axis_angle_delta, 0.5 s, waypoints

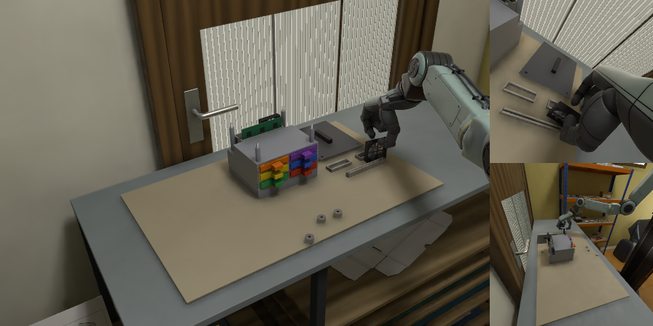R 709 -93 57, 0 0 -100, 100 3 0, 10, tips 22 36 129, 24 78 130, 7 53 90, -13 48 80. Base. Camera -179 491 654, 82 -22 -53, -29 -95 -6

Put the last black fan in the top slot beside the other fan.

gripper: 0.2; thumb: 0.0 0.4 0.0; index: 0.1 -0.8 0.0; middle: 0.0 -0.1 -0.1; ring: 0.0 0.1 -0.1
base: 0.0 0.0 0.0
